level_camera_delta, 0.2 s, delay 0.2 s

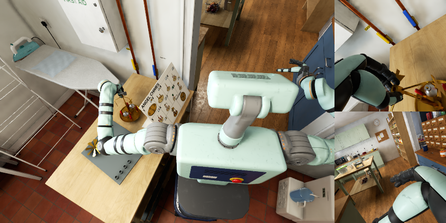R 535 570 617, -52 37 77, 82 -3 57, 81, tips 13 -10 103, 18 89 104, 3 90 105. L -338 787 655, -1 100 1, 5 1 -100, 9, tips 12 -27 104, 20 -49 105, 5 -48 106. Base. Camera 1871, -5 83 55, 100 6 0

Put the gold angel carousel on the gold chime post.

R500500500 L502516501502500503491t500495498i499501499m500503498 B500500500
